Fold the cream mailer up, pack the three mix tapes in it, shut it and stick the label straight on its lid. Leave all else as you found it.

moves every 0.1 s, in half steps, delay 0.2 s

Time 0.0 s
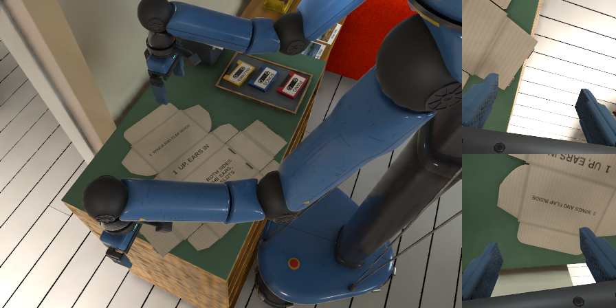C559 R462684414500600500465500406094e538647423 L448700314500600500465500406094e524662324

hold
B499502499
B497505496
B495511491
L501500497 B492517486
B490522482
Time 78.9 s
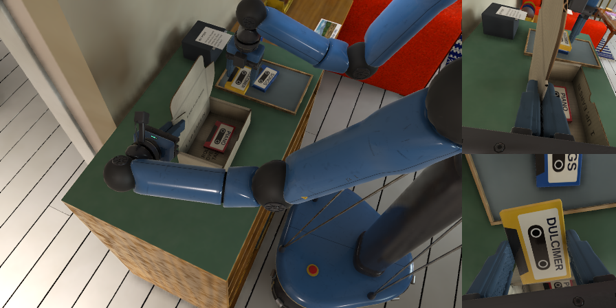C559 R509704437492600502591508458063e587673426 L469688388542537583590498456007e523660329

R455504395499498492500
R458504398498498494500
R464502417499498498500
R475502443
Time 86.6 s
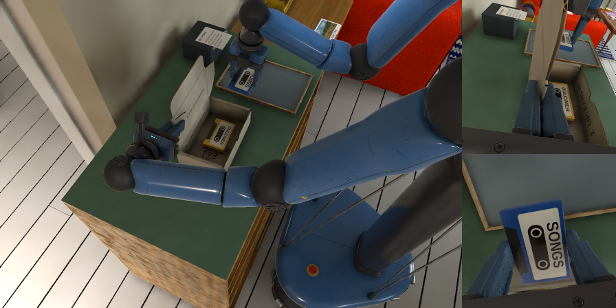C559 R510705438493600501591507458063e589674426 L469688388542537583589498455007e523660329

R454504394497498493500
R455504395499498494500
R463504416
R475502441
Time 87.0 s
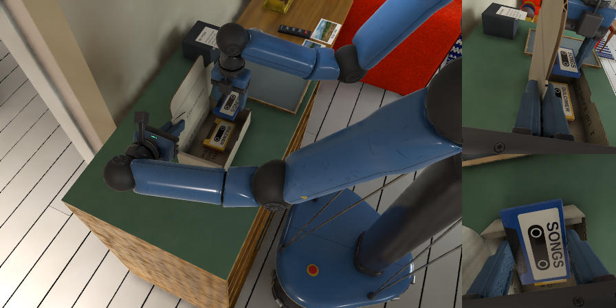C559 R500705415498600500592501460063e577669419 L469688388542537583590498455007e523660329

R489500470
R496498491498500501500
R501500502
R501500502
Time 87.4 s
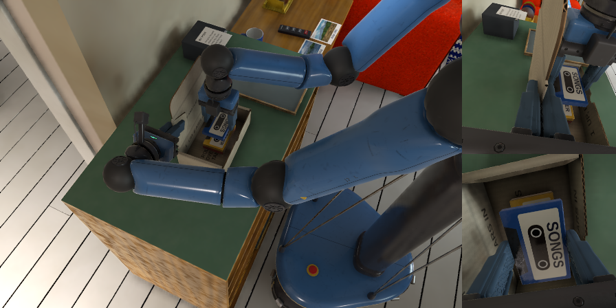C559 R494706400500600501592500461063e570665414 L469688388542537583589498455007e523660329

hold
hold
R501532502
R500560504
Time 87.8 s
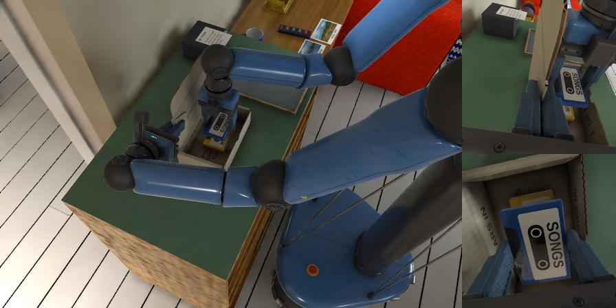C559 R494706401500600500592500461063e570665414 L469688388542537583589498455007e523660329

R500558504
R499540503500500500513
R501522502
R502506499
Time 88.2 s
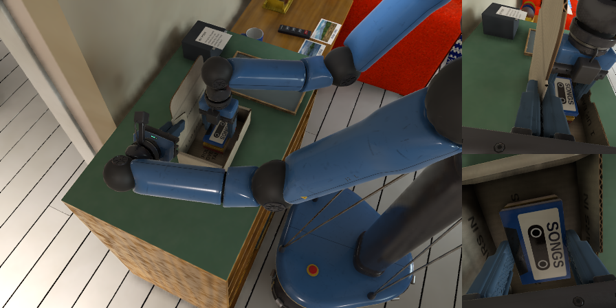C559 R493717401500600500592500461063e572666414 L469688388542537583589498455007e523660329

hold
hold
hold
hold
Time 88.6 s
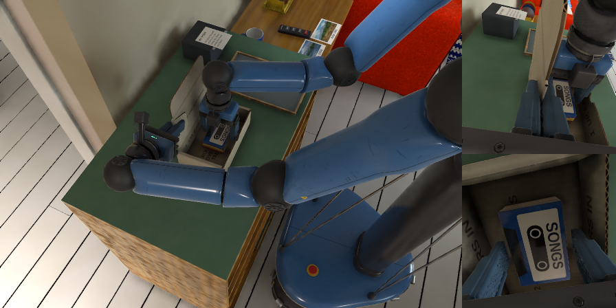C559 R493719401500600500592500461076e572666414 L469688388542537583589498455007e523660329

hold
R501450502
R505406507496502502460
R519416524484518503460
R536448543468536503460
R544468557460548502500
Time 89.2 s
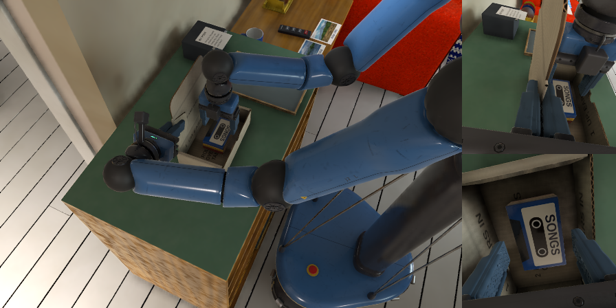C559 R494708402499600499592500460076e572666415 L469688388542537583589498455007e523660329

R544478566457552501460
R537484569455552498460
R527486571455550491460
R517488575456546489464
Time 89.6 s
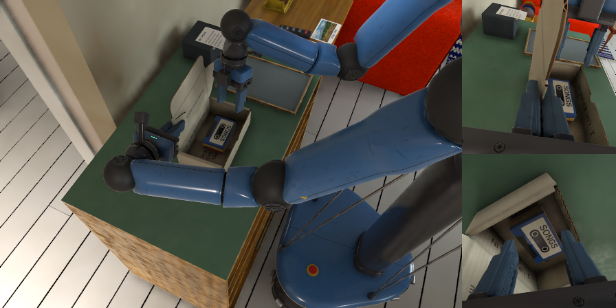C559 R502700413492596472574487434046e582671424 L469688388542537583589498455007e523660329

R510492578457544486500
R499494572458544483500
R484494564457542482500
R461494552457544486500
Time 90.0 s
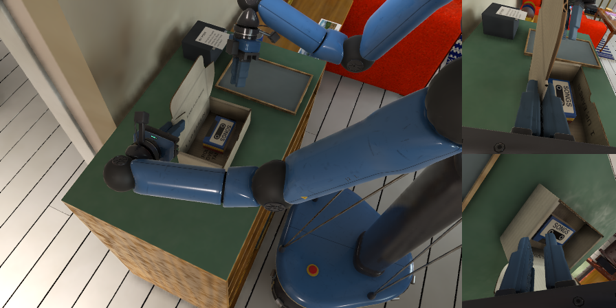C559 R506697430484582446544457421010e587672434 L469688388542537583590498455007e523660329

R441494541458548490500
R432494534461550491500
R428496525462548493500
R435498491472538495500
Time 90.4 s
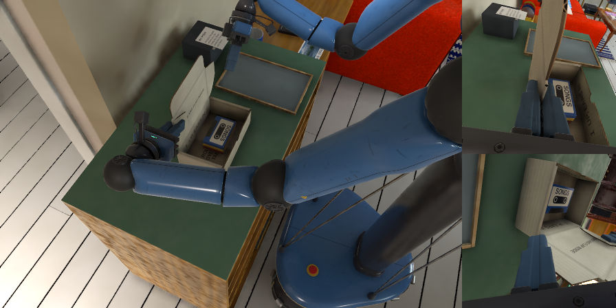C559 R499696442470563429512428431000e584669442 L469688388542537583589498455007e523660329

R451498458481524497500
R496498450491512500500
R538496457
R553496455
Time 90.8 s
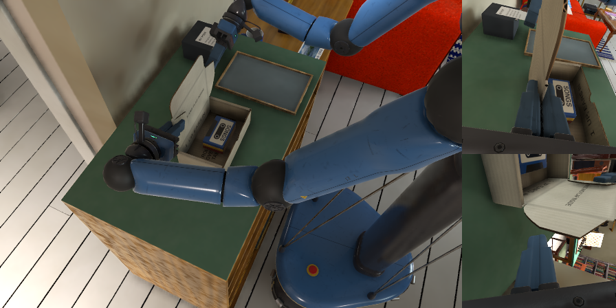C559 R485695441452548427491414449000e581668443 L469688389542537583589498455007e523660329

R544498446
R523498438
R507500436 L496500502500494504500
R508504457 L507502497509494520500
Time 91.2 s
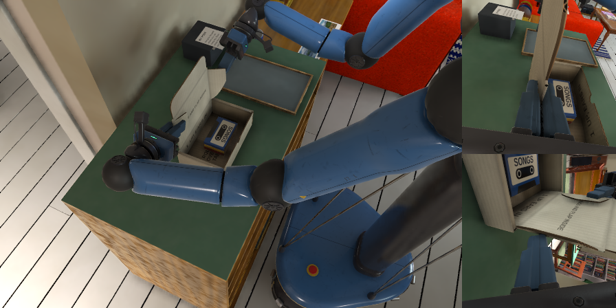C559 R493695431450548428490414450000e592674435 L469688388544537582588497453007e522659329

R517508479 L522506490516496537500
R524508490 L536510487519496549500
R526512491 L539512485521498554500
R526514491 L539516485519500555500
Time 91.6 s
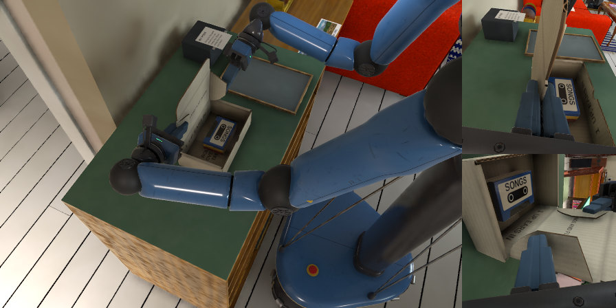C559 R496696422451548427490414450000e597676431 L471689387538537585588512455007e529664327

R522514490 L536520487519500555500
R520520491 L530526489519500553500
R518520492 L526528491519500549500
R513512494 L517518493512500532500
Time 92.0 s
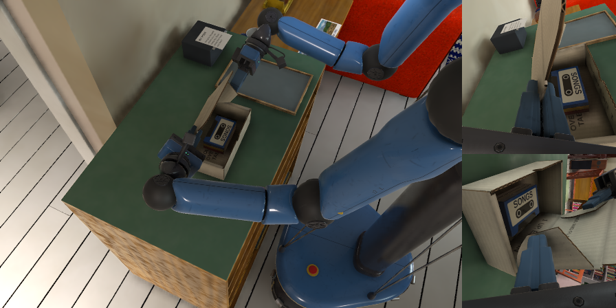C559 R502699420451548427490414450000e602677428 L480692384522534591576552462007e546673324

L508508499
hold
hold
R516464521517506499500
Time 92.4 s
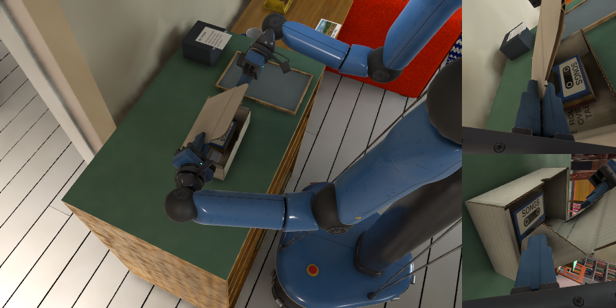C559 R505702419451548427490414450000e605677427 L483695382515530594562572468007e554675323

R533424536532510499500
R531402517538512497500
R518398486538512497500
R496416450540512498500
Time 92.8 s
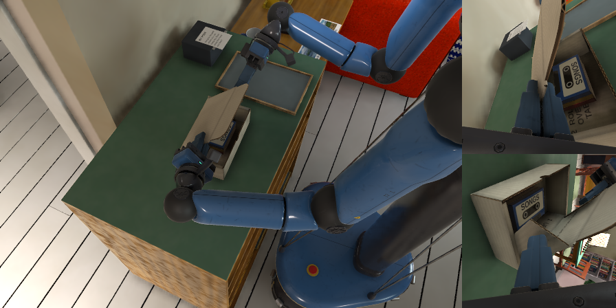C559 R508694423448556436488421440000e608678426 L483695382515530594562572468007e554675323

R475446422542512497500
R461478406540512498500
R457502401535512500500
R474518405528508499500
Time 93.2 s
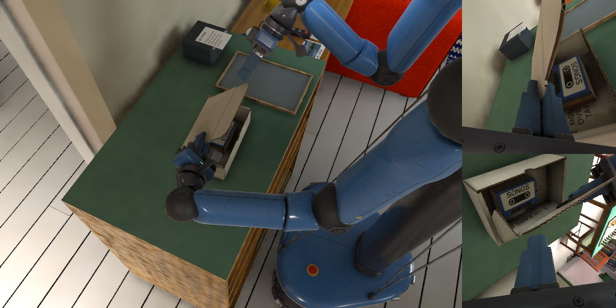C559 R508676413445574462479443420000e605677424 L484695382515530594562572468007e555675323

R495530417522506499500
R511546445
R520564472502500499500
R508576492
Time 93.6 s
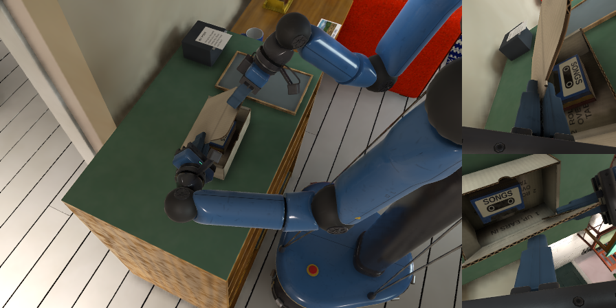C559 R502679393443581484473463411000e599676418 L483696382515530594561572467007e555675323

R488578503 L498498505497496499500
R482566508 L501502502502496504500
R487556506 L504506500505498511500
R493550503 L510508498506500515500
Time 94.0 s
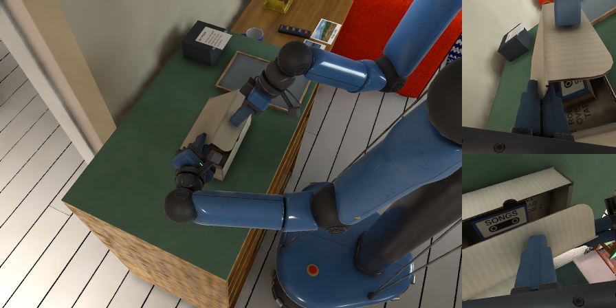C559 R502692390442580485473464411000e606677419 L484696382515530594560573467007e554675323

R501540502 L514512496509502520500
R504532500 L515516495510504524500
R507530501500500500500 L515518495510504524500
R504524500 L514518496510504524500
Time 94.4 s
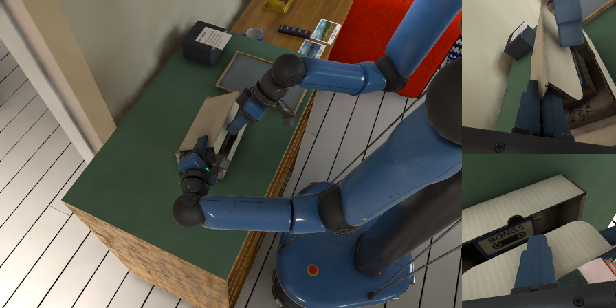C559 R501701390444581484473464411000e608678419 L484698381509527596551582472007e559676322

R504520500 L511516495510504522500
R506518499 L509516496509504520500
R506516499 L508516499508502518500
R503508501 L506510499506502513500
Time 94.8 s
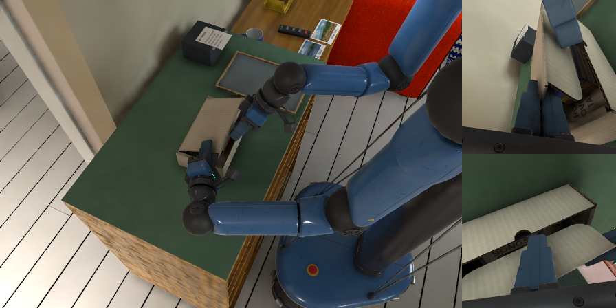C559 R503707389444581485473464411000e611678420 L486702381505521598535591478007e562677322

R500502504 L506504498
L504502498
hold
R502494504499500498500
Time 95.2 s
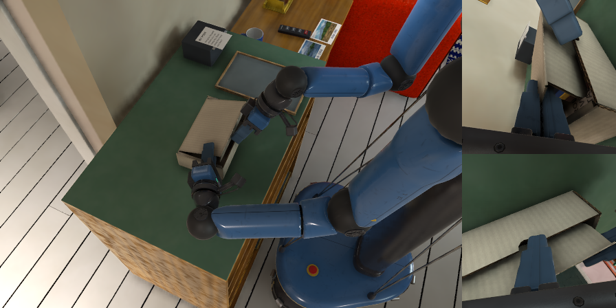C559 R504709389444581484473464411000e612678420 L487704380503518598526595482007e563677322

R516462502500500489500
R525428502499498478500
R494426516499498472500
R457446532500498470500
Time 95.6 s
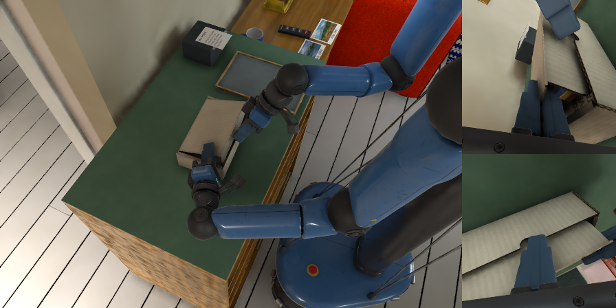C559 R506706389447583484471465411000e611678420 L487704380503518598526595482007e563677322

R436492534499496468500
R438532529500496470500 L498502501502500499513
R462528519
R490508507500500496500
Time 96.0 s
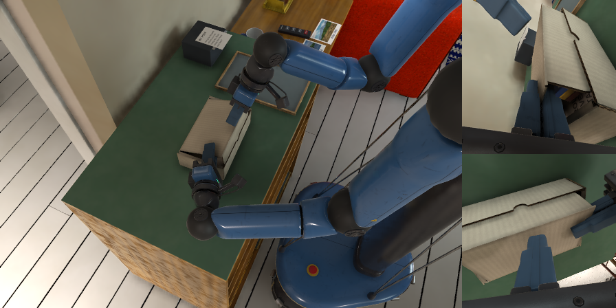C559 R500696393467593483466471410000e591674417 L488704380505517598526595482007e563677322

hold
hold
R500500500
L496498495500500500508
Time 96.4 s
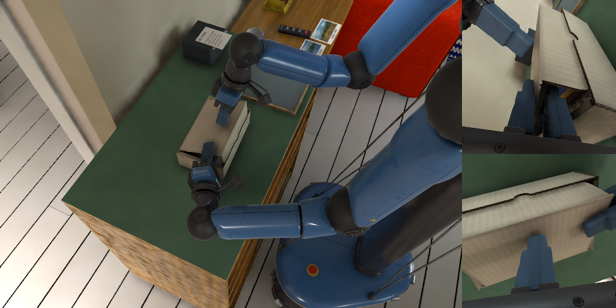C559 R495699396474595483465474410000e584672417 L488704381505517598526595482020e563677322

L486494473
L478492449
L472486436
R500504500 L471482438496502500500
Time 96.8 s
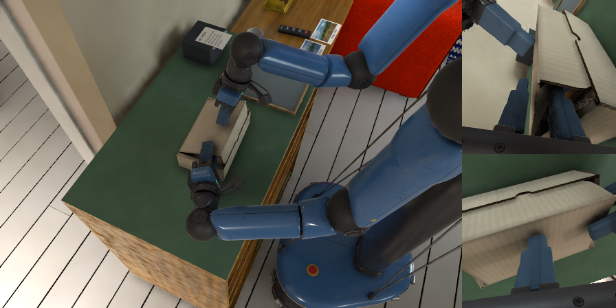C559 R495699396474595483465474410000e584672417 L487703378505517598526595482028e562677321

R504520498 L469480463475504502500
R509536496 L467480488453508503500
R510540498 L467478499443510505500
R508536499 L467478499441508506500
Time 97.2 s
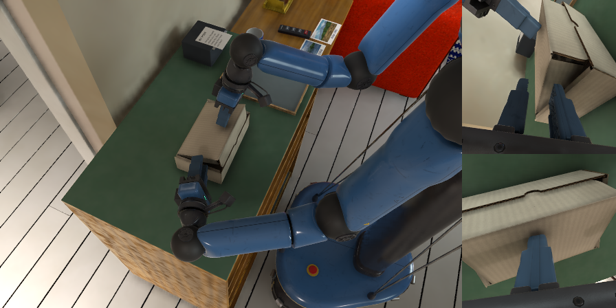C559 R495701395474595483465474410000e585672417 L480700366506525597525593474028e556676319

R504532498 L467478499440508507500
R504522498 L467480499446508506500
R502486499 L480488498467504504500
R500456500 L493496499
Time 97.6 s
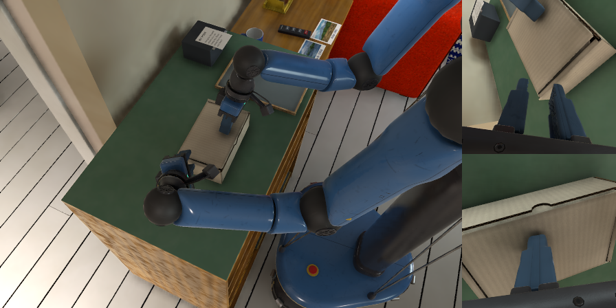C559 R497709395474595483465474410000e588673417 L473695366510565576518573435028e546673321

R500462500
R502484499
hold
hold
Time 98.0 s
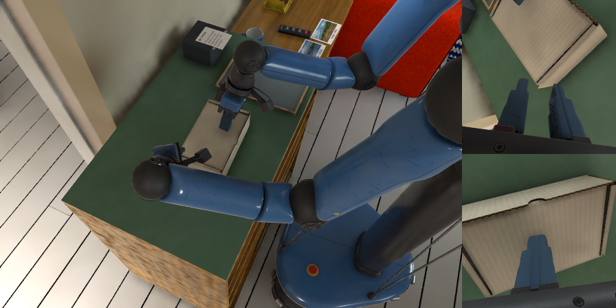C559 R497704395474595483465474410000e587673417 L470694366510575565516563424028e541671323

hold
hold
R498500501 L502500499
hold
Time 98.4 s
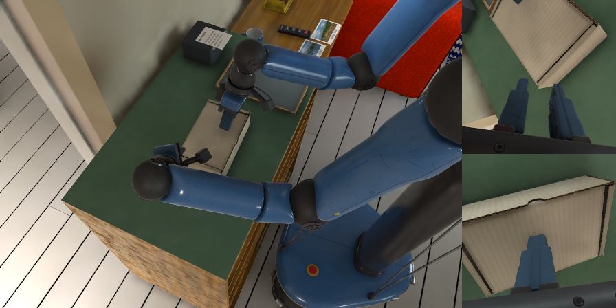C559 R497703395474595483465474410000e587673417 L470694366510575565516563424028e541671323

hold
hold
R514498548486506508532 L497496508497524514472
R529498597472512516500 L494494516497546528500
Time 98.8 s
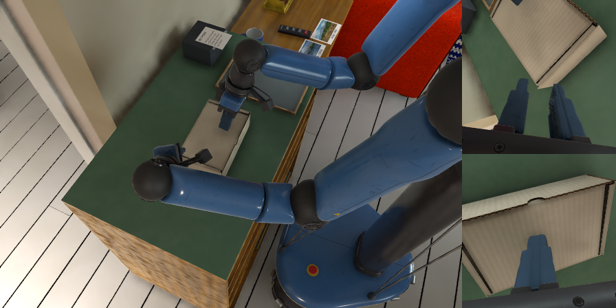C559 R497703395474595483465474410000e587673417 L470694366510575565516564424028e541671323

R535498616467514519500 L494492520495550533500
R533496616466514521500 L494494522495548535500
R532496615468514521500 L492494521496548537500
R533498612469514520500 L490494517496548537500
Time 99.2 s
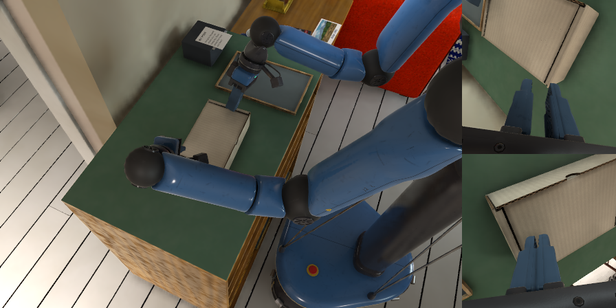C559 R502703415461586467462453421011e598676423 L469693369514579559479561423012e537669325

R532498610469514518500 L489494516496548537500
R531498611467514519500 L492494517494550535500
R531498613468514521500 L493494518494550535500
R532498615469514520500 L492492521493550534500
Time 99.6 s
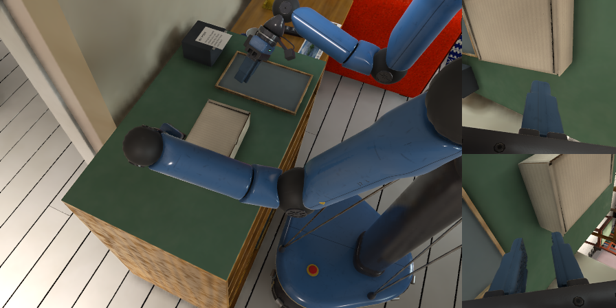C559 R510702440445569452464429440032e608678426 L467692373512585552437547438000e535667329

R531498613469512518500 L492492521492552532500
R531498613469512518500 L493494518492552532500
R530498615467514519500 L492496517492552532500
R524498612467516519500 L490494517493552529500
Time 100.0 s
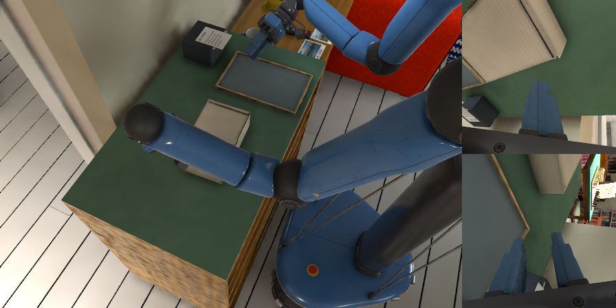C559 R517702465431546444471411463032e607677433 L465690377508590543409524467000e533666333

R492508588469514518500 L492494517493548525500
R458518564470512517500 L494494516492544521500
R443520544474512516500 L494496516492542523500
R443520529479510511500 L492494517494546527500
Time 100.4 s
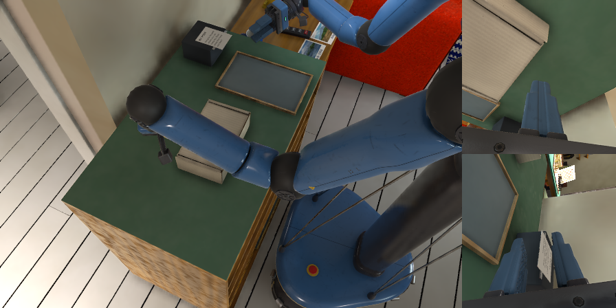C559 R518703487420520443483402490032e602673449 L463689381503594535400502503000e531665336

R456516515487506506500 L492496512495540524500
R477508503 L496496506499520513500
hold
R501498497500500500500
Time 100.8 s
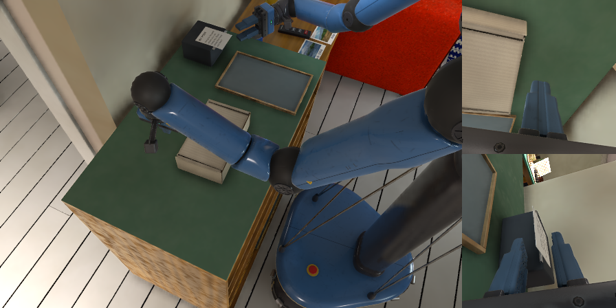C559 R508706493416506446491401504032e593665463 L461688385497595531407486533000e532664339

L501500497500500500500
R500500500 L500500500
hold
R491502495
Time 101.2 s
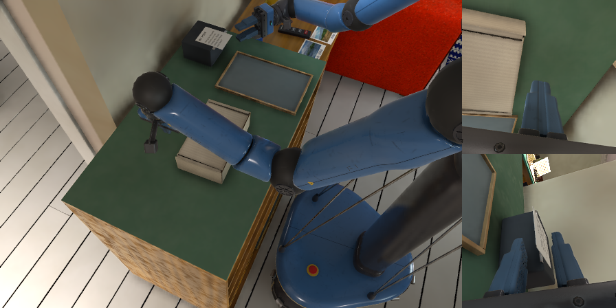C559 R508706493416505447491401504032e592664464 L462688384497595531407486534000e532664339

R472502481
R457502471500502500500
R452502469
R463502475
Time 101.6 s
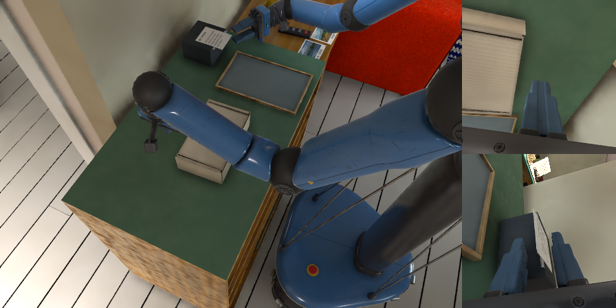C559 R503707490416505447491401504032e591664463 L462688385497595531407486534000e532664339

R482500488
hold
hold
R502500499500500500468
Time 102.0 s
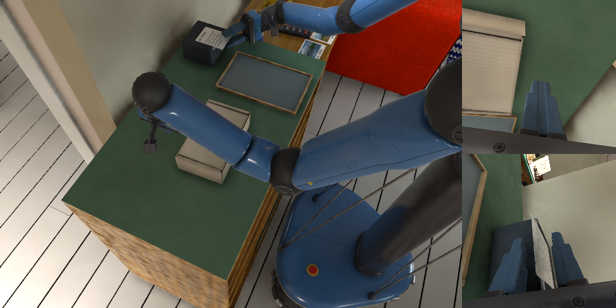C559 R497707486415506447491401504032e588664461 L462688384497595531407486534000e532664339

R500500500
hold
hold
hold
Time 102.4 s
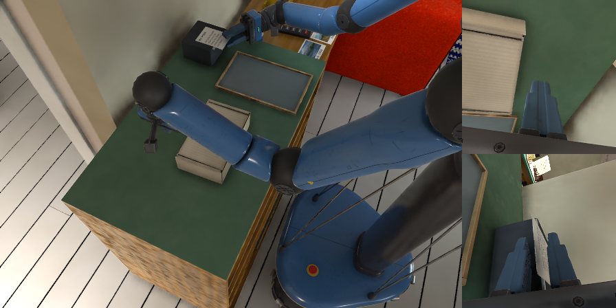C559 R497707486415506447491401504016e588664461 L462688384497595531407486534000e532664339

hold
hold
hold
R502488499
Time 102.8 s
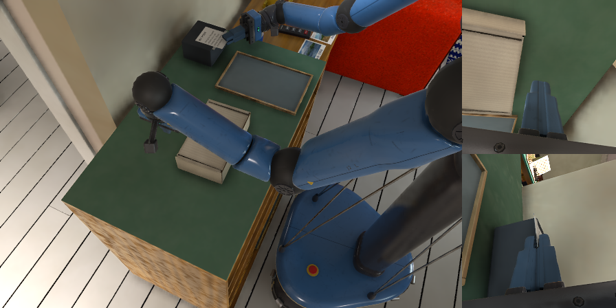C559 R497707486415505447491401504004e588664461 L462688384497595531407486534000e532664339

R502474499
R499456498
R497444493
R497452458498500496500
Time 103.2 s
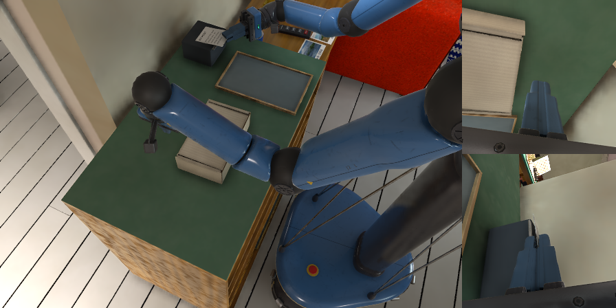C559 R497703486415506447490401504004e589665459 L462688385497595531407486534000e532664339

R497470418495500493500
R499486396495498493500
R499494387494498492500
R500500384493498490500
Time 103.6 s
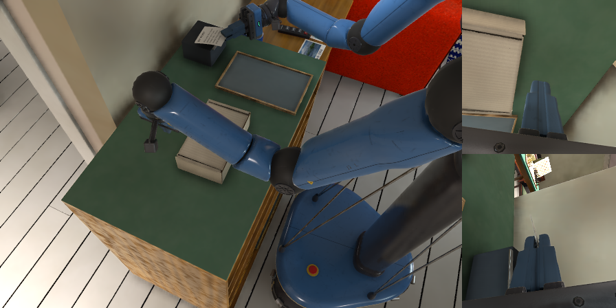C559 R496695474416508447487401506004e595672448 L462688385497595531407486534000e532664339

R501500386496498491500
R501500386496498491500
R503500385494498492500
R501500386494498492500
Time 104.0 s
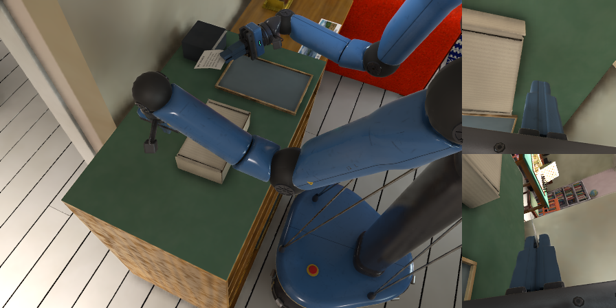C559 R496694449417513446479403509004e605677432 L462688384497595531407486534000e532664339

R501500386496498491500
R501500386496498491500
R502500388495498489500
R501500386495498489500
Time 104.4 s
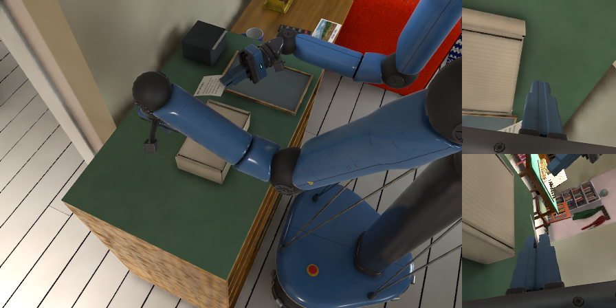C559 R496695423419517444472405512004e615678423 L462688384497595531407486534000e532664339

R501500391496498491500
R500500410495498493500
R499500437496498495500
R499500468
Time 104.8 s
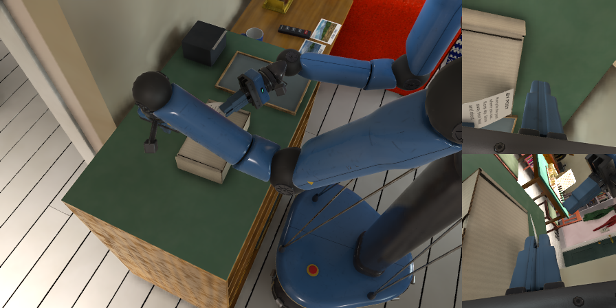C559 R496694399421521443465408515004e621678421 L462688384497595531407486534000e532664339

hold
hold
hold
R503514497501496497500 L527520517489502500500
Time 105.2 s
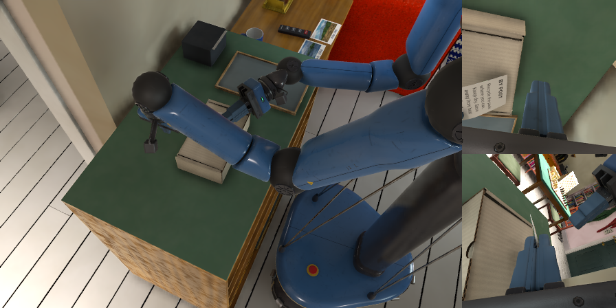C559 R496694393421521442463409516004e622678421 L462688384497595531407486534000e532664339

R504526494500494496500 L551540532478502501500
R506530493498494494500 L561546539472502501500
R507532495498494494500 L561546539472502501500
R507532497498496494500 L555554537473502499500
